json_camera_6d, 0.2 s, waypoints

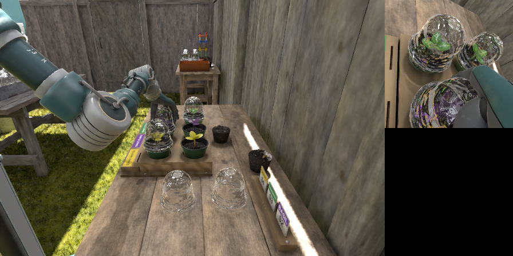R -125 -25 882, -2 93 37, 56 -30 77, 93, tips 13 -6 123, 21 104 125, 4 101 124, -12 96 122, -28 96 106. Base. Camera 470, -1 -90 -43
{"arm": {"position": [-0.125, -0.025, 0.882], "rotation": [-0.825, -0.227, 0.517, 0.565, -0.299, 0.769], "gripper": 0.093, "thumb": [0.013, -0.006, 0.123], "index": [0.021, 0.104, 0.125], "middle": [0.004, 0.101, 0.124], "ring": [-0.012, 0.096, 0.122], "little": [-0.028, 0.096, 0.106]}, "base": [0.000, 0.000, 0.000]}

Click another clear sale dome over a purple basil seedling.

{"arm": {"position": [-0.124, -0.031, 0.877], "rotation": [-0.823, -0.222, 0.523, 0.568, -0.300, 0.766], "gripper": 0.078, "thumb": [0.015, 0.003, 0.125], "index": [0.021, 0.099, 0.126], "middle": [0.004, 0.098, 0.125], "ring": [-0.012, 0.095, 0.122], "little": [-0.028, 0.097, 0.106]}, "base": [0.000, 0.000, 0.000]}
